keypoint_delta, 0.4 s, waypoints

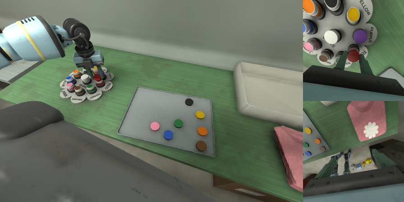R 395 234 56, 0 100 0, 91 0 -42, 110. L -269 397 471, 0 100 0, 98 0 19, 36. Base. Head 25 52. Camera 1317, 0 78 62, 100 0 0

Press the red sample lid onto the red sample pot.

R500500500 L501505499495500499506500501
